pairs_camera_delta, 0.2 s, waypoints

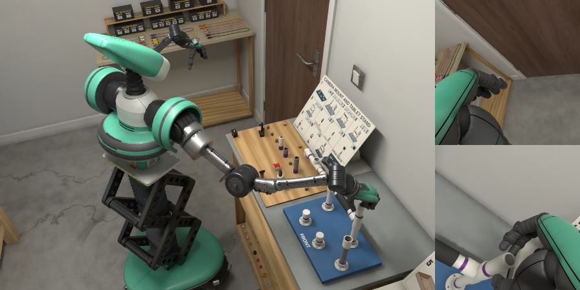R 476 205 1322, 14 74 66, 96 -27 11, 33, tips 15 24 124, 24 71 125, 6 72 125, -10 41 59, -22 41 53. L -98 -410 1964, 7 75 66, -63 55 -55, 96, tips 15 12 123, 21 -106 124, 4 -106 125, -13 -107 122, -28 -104 102. Base. Camera 1298, -7 -75 -66

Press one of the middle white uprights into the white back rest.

R: position x=+0 y=+0 z=+1 grip=+2 thumb thumb_x=+0 thumb_y=-2 thumb_z=+0 index index_x=+0 index_y=+1 index_z=+0 middle middle_x=+0 middle_y=+0 middle_z=+0 ring ring_x=+0 ring_y=-3 ring_z=+4 little little_x=+1 little_y=-1 little_z=+6 | L: position x=+0 y=+0 z=+0 | base forward=+0 left=+0 turn_left=+0.0
